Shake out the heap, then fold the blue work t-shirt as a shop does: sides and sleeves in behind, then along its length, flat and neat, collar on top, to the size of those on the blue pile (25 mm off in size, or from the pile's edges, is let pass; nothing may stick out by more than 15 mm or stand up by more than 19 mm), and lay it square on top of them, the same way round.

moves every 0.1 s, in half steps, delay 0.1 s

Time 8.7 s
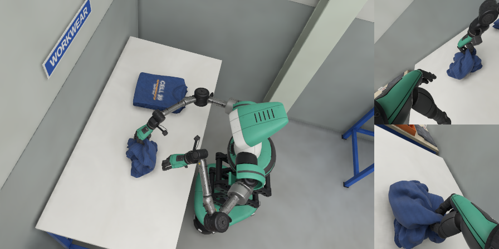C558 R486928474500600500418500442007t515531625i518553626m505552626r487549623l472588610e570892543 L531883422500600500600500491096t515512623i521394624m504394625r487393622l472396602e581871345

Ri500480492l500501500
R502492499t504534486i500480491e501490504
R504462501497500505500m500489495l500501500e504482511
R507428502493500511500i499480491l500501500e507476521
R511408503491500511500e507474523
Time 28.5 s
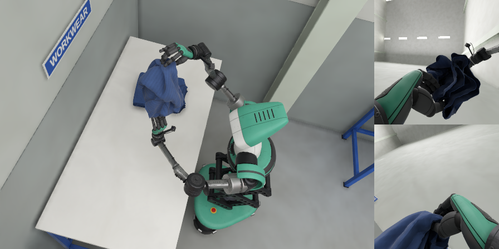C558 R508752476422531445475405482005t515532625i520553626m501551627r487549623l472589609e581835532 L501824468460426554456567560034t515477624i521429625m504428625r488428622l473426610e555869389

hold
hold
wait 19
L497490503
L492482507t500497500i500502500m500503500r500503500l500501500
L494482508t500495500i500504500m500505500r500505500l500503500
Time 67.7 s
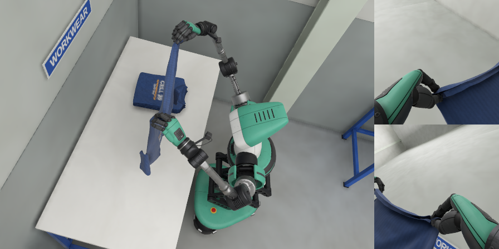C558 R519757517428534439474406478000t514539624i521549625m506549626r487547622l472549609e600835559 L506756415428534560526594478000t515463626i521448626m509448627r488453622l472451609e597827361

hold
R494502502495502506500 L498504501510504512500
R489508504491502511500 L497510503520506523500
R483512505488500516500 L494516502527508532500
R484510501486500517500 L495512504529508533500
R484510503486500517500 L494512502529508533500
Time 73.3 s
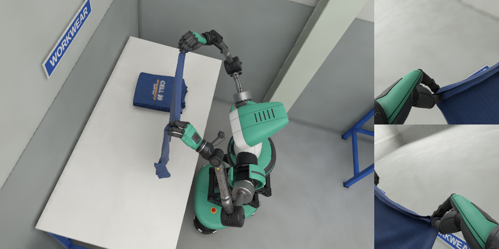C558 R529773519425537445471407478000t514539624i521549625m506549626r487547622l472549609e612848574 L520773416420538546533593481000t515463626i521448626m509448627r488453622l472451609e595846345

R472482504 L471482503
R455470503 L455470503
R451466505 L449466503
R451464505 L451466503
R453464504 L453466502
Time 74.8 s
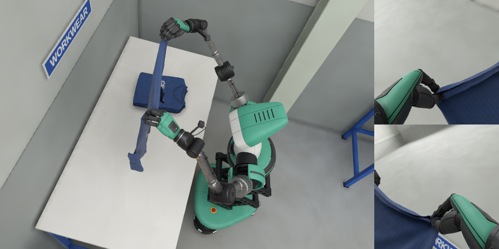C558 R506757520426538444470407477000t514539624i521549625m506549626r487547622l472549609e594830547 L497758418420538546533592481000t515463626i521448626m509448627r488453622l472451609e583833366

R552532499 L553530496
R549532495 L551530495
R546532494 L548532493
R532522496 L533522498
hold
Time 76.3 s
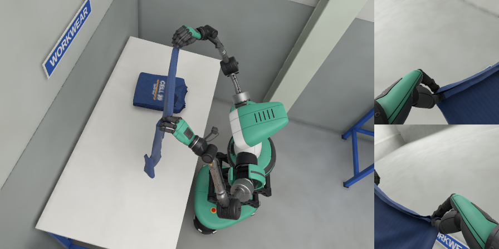C558 R520766520426537444471407477000t514539624i521549625m506549626r487547622l472549609e604842567 L511766417420538546533592481000t515463626i521448626m509448627r488453622l472451609e589840353

hold
hold
hold
L500500500e507498496
R500500500e508494504 Le508494493
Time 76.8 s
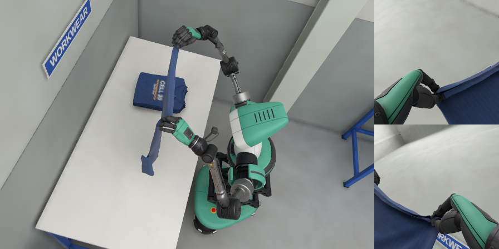C558 R520766520426537444471407477000t514539624i521549625m506549626r487547622l472549609e604842567 L511766417420538546533592481000t515463626i521448626m509448627r488453622l472451609e589840353

Re511492507 L502500499e510492491
Re511492509 Le509492489
Re512492511 L503502501e510490486
Re514490512 Le512488486
R498502501e515486514 Le514484483
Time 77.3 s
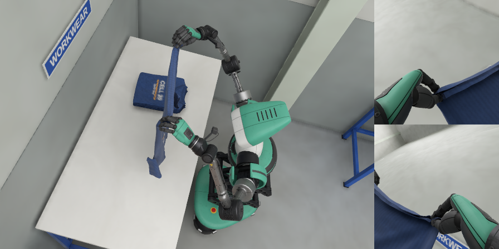C558 R520766520426537444471407477000t514539624i521549625m506549626r487547622l472549609e606840569 L511766417420538546533592481000t515463626i521448626m509448627r488453622l472451609e592839350

Re517486516 Le516482483
Re520482517 Le517480482
Re520482517 Le519480481
Re521480514 L502500499e521476481
Re521478514 Le522476483
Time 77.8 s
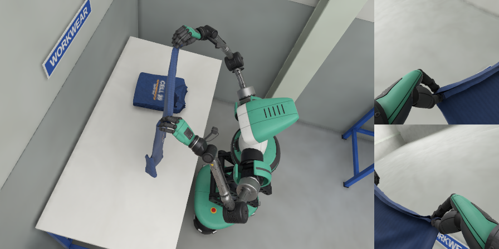C558 R520766520426537444471407477000t514539624i521549625m506549626r487547622l472549609e611836572 L511766417420538546533592481000t515463626i521448626m509448627r488453622l472451609e596834346

Re521480514 L503502501e520476483
Re521478512 Le518476484
Re521478512 Le519474486
Re518478511 Le519476486
Re518478511 L502500499e517474486
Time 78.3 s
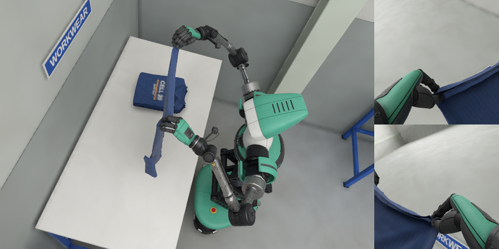C558 R520767520426537444471407477000t514539624i521548625m506549626r487547622l472549609e616831576 L511767417420538546533592481000t515463626i521448626m509448627r488453622l472451609e601828342

R500498500e520474511 L502500499e519474486
Re520474511 Le517472488
Re519476509 L503500501e517474488
Re518478509 Le514476490
Re518474509 Le515474489
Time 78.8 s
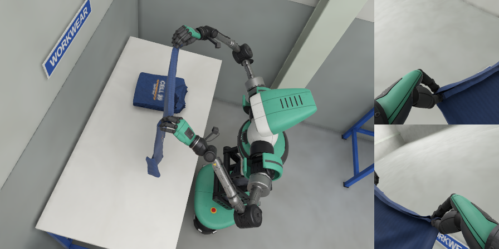C558 R520766520426537444471407477000t514539624i521548625m506549626r487547622l472549609e621825578 L511766417420538546533592481000t515463626i521448626m509448627r488453622l472451609e605821339

Re519472509 L502498499e515470489
Re519472507 Le515472489
Re514478506 L502498499e512476492
R502498499e510482505 Le508482493
Re505486503
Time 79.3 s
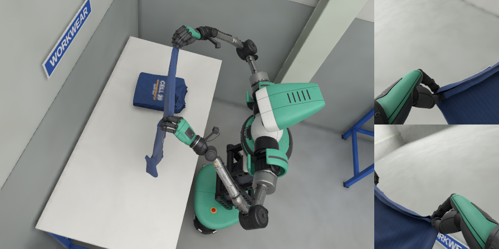C558 R520766520426537444471407477000t514539624i521548625m506549626r487547622l472549609e625819580 L511766417420538546533593481000t515463626i521448626m509448627r488453622l472451609e608814336

Re507486502 L501498502500502500500e507488496
Re505490503 Le506490498
hold
hold
hold
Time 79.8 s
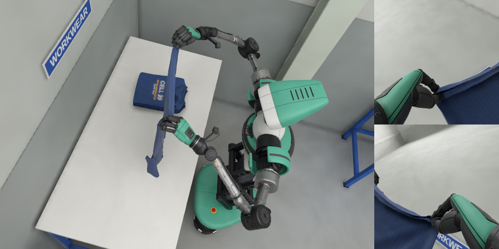C558 R520766520426537444471407477000t514539624i521548625m506549626r487547622l472549609e627816581 L511766417420538546533593481000t515463626i521448626m509448627r488453622l472451609e610812336

hold
R500496500
hold
hold
hold
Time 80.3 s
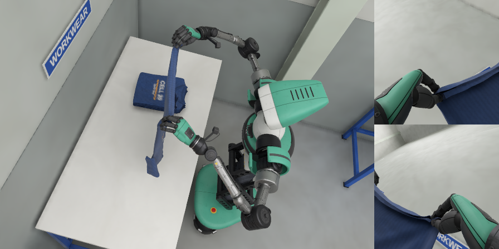C558 R520766520426537444471407477000t514539624i521548625m506549626r487547622l472549609e627816581 L511766417420538546533592481000t515463626i521448626m509448627r488453622l472451609e610812336

hold
hold
hold
hold
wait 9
B501500504
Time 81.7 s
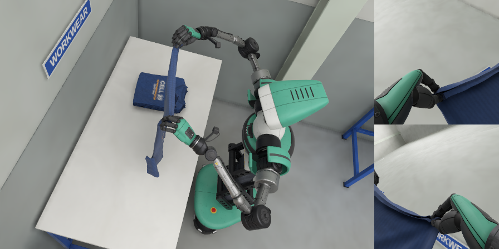C558 R520766520426537444471407477000t514539624i521548625m506550626r487547622l472549609e627816581 L511766417420538546533592481000t515463626i521448626m509448627r488453622l472451609e610812336

B504502516
B508504533
B512506549
L493502492500500500500 B516506562
B518508571
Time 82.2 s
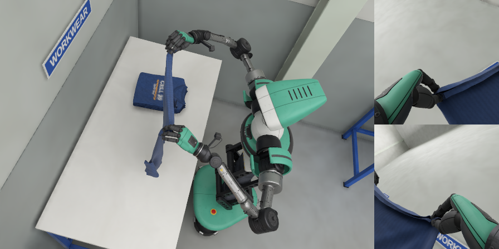C558 R511766506432537437473407474000t514539624i521548625m506550627r487547622l472549609e614816578 L513766403416538538535593484000t515463626i521448626m509448627r488453622l472451609e616812332

B518508574
B517509572
B516507565
B513506553
B509504537
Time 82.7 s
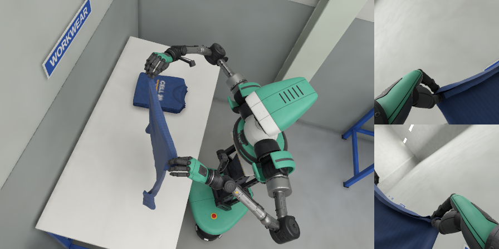C558 R494766468449537423480407469000t514539624i521548625m506549627r487547622l472549609e577816563 L520766368409538517537593493000t515463626i521448626m509448627r488453622l472451609e638812325

B505502519
hold
B501500502
B501500503
B501500505
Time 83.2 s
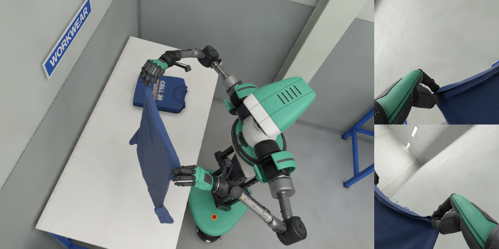C558 R491766460453537420482407468000t514539624i521548625m506549627r487547622l472549609e567816557 L523766361408538512538593495000t515463626i521448626m509448627r488453622l472451609e645812324

B501501506
B502502508
B503501509
B503501511
B503501513
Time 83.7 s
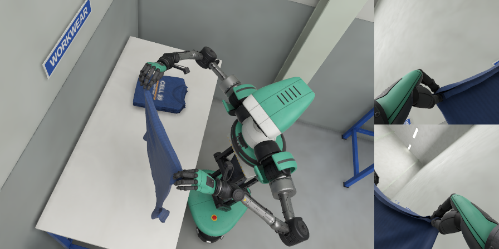C558 R490766455455537419482407467000t514539624i521548625m506549627r487547622l472549609e564816554 L525766357408538510538593496000t515463626i521448626m509448627r488453622l472451609e647812323

B503501514
B504501515
B504502516
B504502517
B504502518
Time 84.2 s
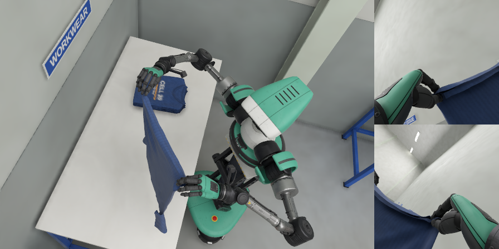C558 R489766446459537417484407466000t514539624i521548625m506549627r487547622l472549609e557816550 L528766351408538505538593498000t515463626i521448626m509448627r488453622l472451609e652812323

B505502518
B505502519
B505502519
B505502519
B505502519
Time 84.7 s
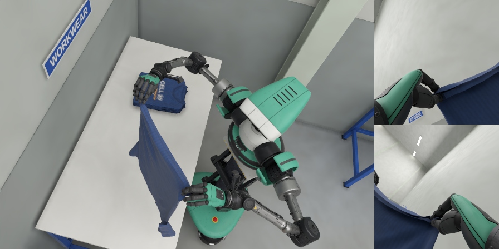C558 R487766435465537414486407465000t514539624i521548625m506549627r487547622l472549609e549816543 L532766343408538499538593500000t515463626i521448626m509448627r488453622l472451609e658812323

B505502519
B504502519
B504502518
B504502518
B505502517
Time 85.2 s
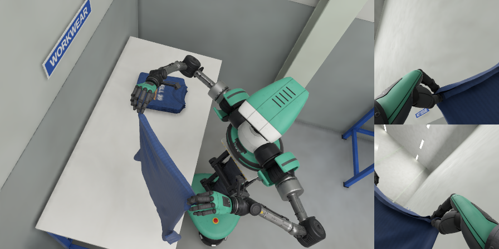C558 R487766424471537412489407465000t514539624i521548625m506549627r487547622l472549609e541816536 L538766335408538493538593503000t515463626i521448626m509448628r488453622l472451609e664812323

B504501517
B504501516
B504501515
B504502513
B503501512
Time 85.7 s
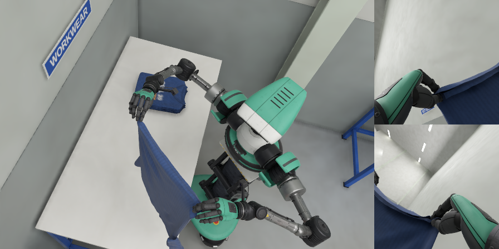C558 R486766415476537410491407464000t514539624i521548625m506549627r487547622l472549609e535816529 L542766328408538488538593505000t515463626i521448626m509448628r488453622l472451609e670812324

B502501510
B502501509
B502501507
B502500506
B501500504
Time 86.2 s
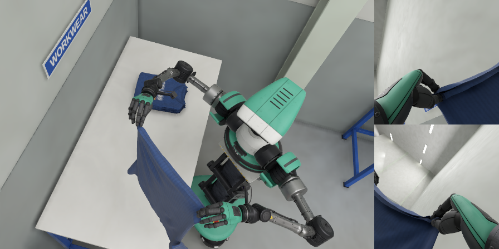C558 R487766409478537410492407464000t514539624i521548625m506549627r487547622l472549609e531816525 L546766324409538485537593506000t515463626i521448626m509448628r488453622l472451609e673812324

B501501503
hold
hold
hold
hold
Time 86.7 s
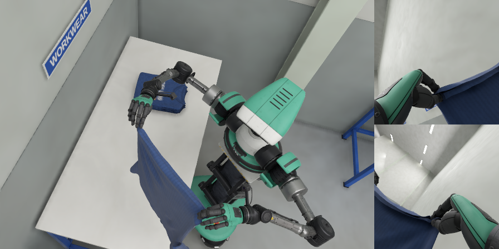C558 R487766408479537410492407464000t514539624i521548625m506549627r487547622l472549609e530816523 L546766323409538484537593506000t515463626i521448626m509448628r488453622l472451609e674812324

hold
hold
hold
hold
hold
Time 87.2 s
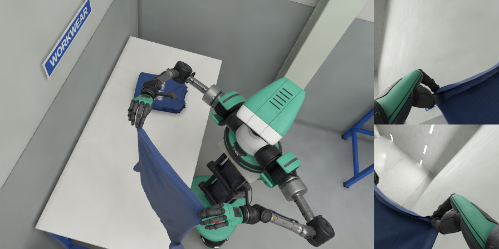C558 R487766408479537410492407464000t514539624i521548625m506549627r487547622l472549609e530816523 L546766324409538484537593506000t515463626i521448626m509448628r488453622l472451609e674812324

hold
hold
hold
hold
hold
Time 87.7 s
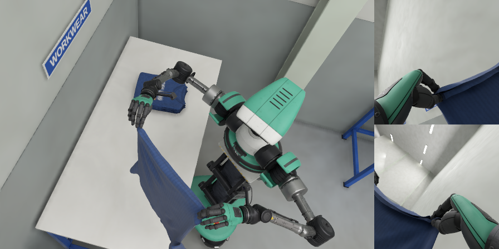C558 R487766408479537410492407464000t514539624i521548625m506549627r487547622l472549609e530816523 L546766324409538484537593506000t515463626i521448626m509448628r488453622l472451609e674812324

hold
hold
hold
hold
hold
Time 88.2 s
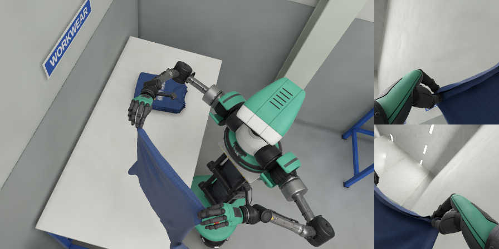C558 R487766408479537410492407464000t514539624i521548625m506549627r487547622l472549609e530816523 L546766324409538484537593506000t515463626i521448626m509448628r488453622l472451609e674812324

hold
hold
hold
hold
hold
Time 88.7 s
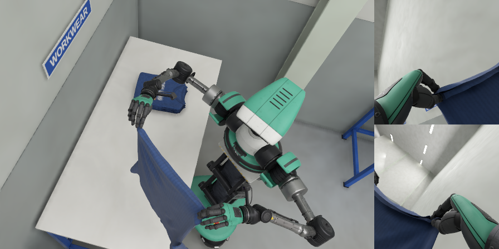C558 R487766408479537410492407464000t514539624i521548625m506549627r487547622l472549609e530816523 L546766323409538484537593506000t515463626i521448626m509448628r488453622l472451609e674812324

hold
hold
B500500502
B502502511
B506506526
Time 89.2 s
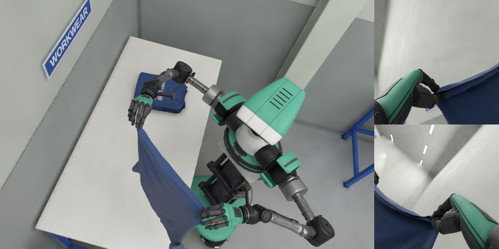C558 R487766408479537410492407464000t514539624i521548625m506549627r487547622l472549609e530816523 L547766323409538484537593507000t515463626i521448626m509448628r488453622l472451609e674812324

B509510543
B511513558
B513515568
B515517573
B514517574
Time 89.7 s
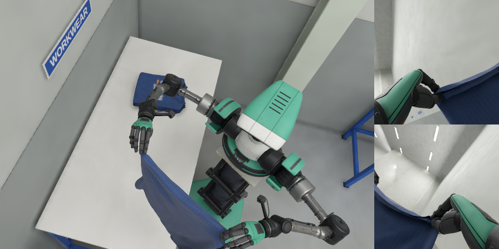C558 R494766376496537407499407463000t514539624i521548625m506549627r487547622l472549609e518816501 L568766303413538468536592513000t515463626i521448626m509448628r488453622l472451609e691812327

B513516570
B512514562
B510511549
B506507533
B503503515
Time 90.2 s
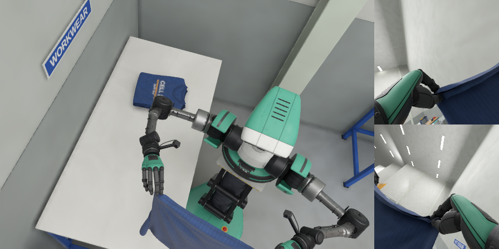C558 R511766340515538409507407463000t514539624i521548625m506549627r487547622l472549609e506816466 L598766285422538451532593520000t515463626i521448626m509448628r488453622l472451609e714812334

hold
hold
hold
hold
hold
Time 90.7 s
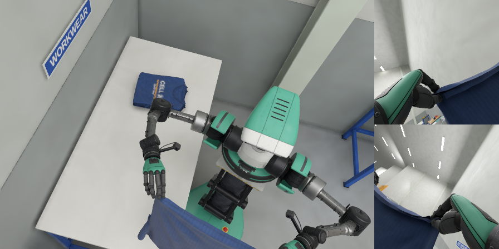C558 R511766339517537409507407464000t514539624i521548625m506549627r487547622l472549609e506816461 L599766285423538449532593521000t515463626i521448626m509448628r488453622l472451609e717812336

hold
hold
hold
hold
hold
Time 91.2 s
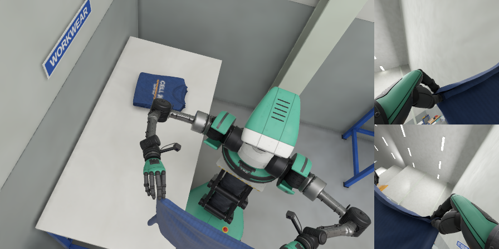C558 R512766339517537409507407463000t514539624i521548625m506549627r487547622l472549609e506816461 L600766284423538449532593521000t515463626i521448626m509448628r488453622l472451609e717812336

hold
hold
hold
hold
hold
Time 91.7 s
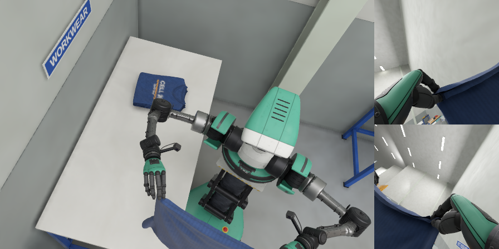C558 R512766338517537409507407463000t514539624i521548625m506549627r487547622l472549609e506816461 L600766284423538449532593521000t515463626i521448626m509448628r488453622l472451609e717812336

hold
hold
hold
hold
hold
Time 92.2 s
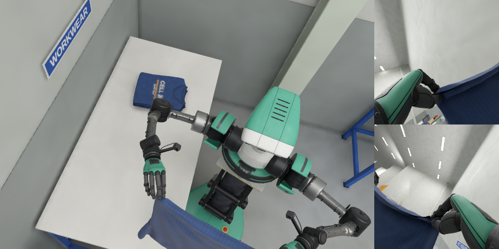C558 R512766338517537409507407463000t514539624i521548625m506549627r487547622l472549609e506816461 L600766284423538449532593521000t515463626i521448626m509448628r488453622l472451609e717812336

hold
hold
hold
hold
hold
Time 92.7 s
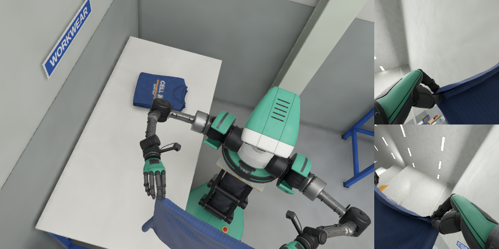C558 R512766339517537409507407463000t514539624i521548625m506549627r487547622l472549609e506816461 L600766284423538449532593521000t515463626i521448626m509448628r488453622l472451609e717812336

hold
hold
hold
hold
hold
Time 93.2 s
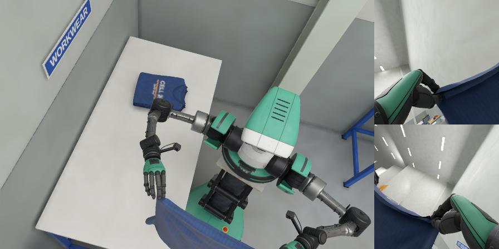C558 R512766338517537409507407463000t514539624i521548625m506549627r487547622l472549609e506816461 L600766284423538449532593521000t515463626i521448626m509448628r488453622l472451609e717812336

hold
hold
hold
hold
hold
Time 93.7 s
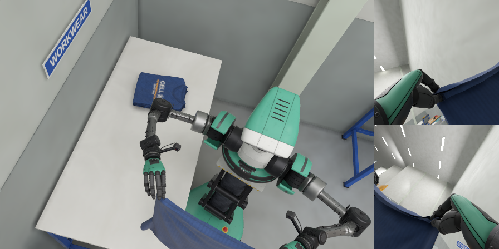C558 R512766338517537409507407463000t514539624i521548625m506549627r487547622l472549609e506816461 L600766284423538449532593521000t515463626i521448626m509448628r488453622l472451609e717812336

hold
hold
hold
hold
hold
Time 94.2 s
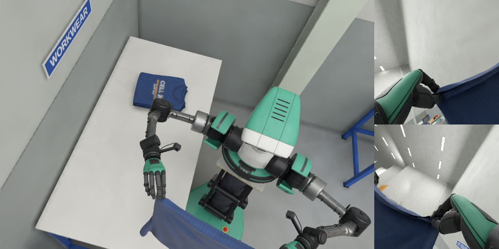C558 R512766338517537409507407463000t514539624i521548625m506549627r487547622l472549609e506816461 L600766284423538449532593521000t515463626i521448626m509448628r488453622l472451609e717812336

hold
hold
hold
hold
hold
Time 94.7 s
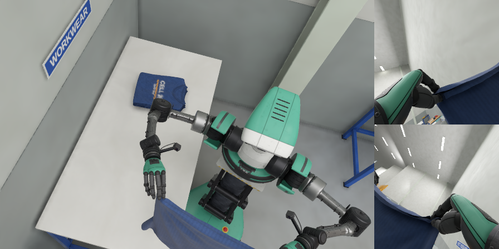C558 R512766338517537409507407463000t514539624i521548625m506549627r487547622l472549609e506816461 L600766284423538449532593521000t515463626i521448626m509448628r488453622l472451609e717812336

hold
R465504502498508501500 L471504515500504500500
R428510505498514501500 L440510529500508500500
R404514509496518499500 L418514538500510500500
R402514507496520499500 L415512537499510503500
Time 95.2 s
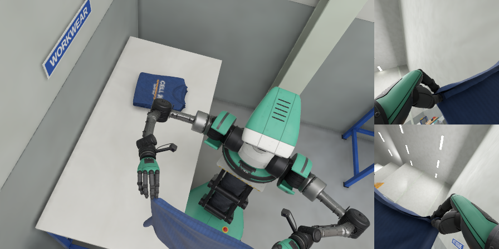C558 R503767339511537408505407464000t514539624i521548625m506549627r487547622l472549609e506817462 L593767288421538452532593520000t515463626i521448626m509448628r488453622l472451609e714811334

R406514506496520501500 L419512538499510503500
R409512505498520501500 L423512536499512503500
R413512504498518501500 L427510535499512503500e446492475
R412512506496520501500 L425512536501510502500
R410514507496520501500 L423512536501510502500
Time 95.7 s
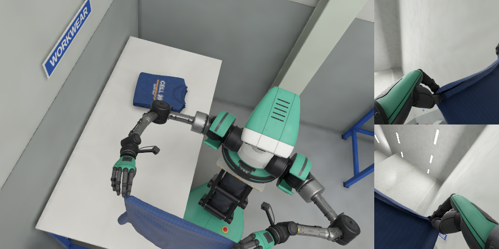C558 R479771340496534406500406466000t514539624i521548625m506549627r487547622l472549609e505820461 L572771297416536459533593516000t515463626i521448626m509448628r488453622l472451609e701810326

R406514506496520499500 L421514535501510502500
R408512506496520499500 L421512535499510503500
R409514505496520501500 L423510536499510503500
R409512505496520501500 L423512536499510503500
R409512505496520501500 L425512536499510503500e430504490
